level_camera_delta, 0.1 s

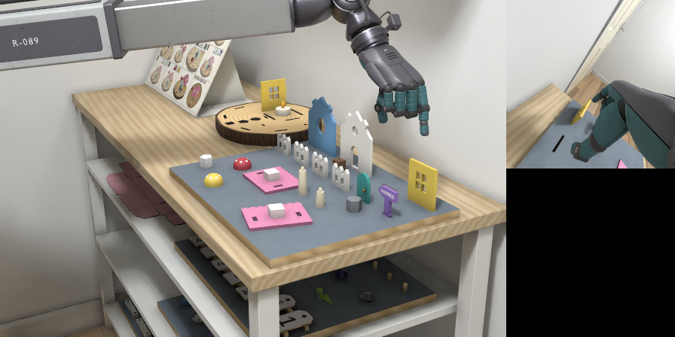R 246 357 1128, 7 100 4, 52 0 -85, 55, tips 15 -3 122, 15 97 120, 7 36 87, -8 31 78, -18 32 70. Base. Camera 505, -1 36 93, 100 3 0

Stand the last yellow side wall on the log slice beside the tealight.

R517513462500509500499t500499500i500501500m500500500r500500499l500500500 B500500500
